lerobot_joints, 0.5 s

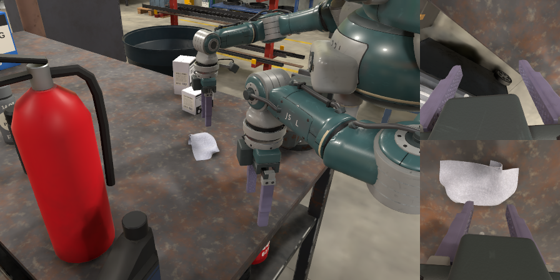R joints 55 55 -61 89 71 -89 24, 362 -295 967, 0 0 -100, 9 -100 0, 45. L joints 72 39 -78 110 77 -94 69, 317 134 1011, 0 0 -100, 0 -100 0, 80. Torso joints 666. Camera 467 591 1440, -11 -84 -53, -99 13 1
{"right_j1.pos": 55.5, "right_j2.pos": 54.8, "right_j3.pos": -61.4, "right_j4.pos": 88.7, "right_j5.pos": 70.9, "right_j6.pos": -88.7, "right_j7.pos": 24.1, "right_grip.pos": 56, "left_j1.pos": 71.6, "left_j2.pos": 39.3, "left_j3.pos": -78.4, "left_j4.pos": 109.8, "left_j5.pos": 76.6, "left_j6.pos": -94.5, "left_j7.pos": 68.5, "left_grip.pos": 100, "t1.pos": 666.4}

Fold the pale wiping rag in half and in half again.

{"right_j1.pos": 55.6, "right_j2.pos": 48.8, "right_j3.pos": -62.8, "right_j4.pos": 83.7, "right_j5.pos": 68.3, "right_j6.pos": -87.5, "right_j7.pos": 24.5, "right_grip.pos": 56, "left_j1.pos": 71.6, "left_j2.pos": 39.3, "left_j3.pos": -78.4, "left_j4.pos": 109.8, "left_j5.pos": 76.6, "left_j6.pos": -94.5, "left_j7.pos": 68.5, "left_grip.pos": 100, "t1.pos": 666.4}
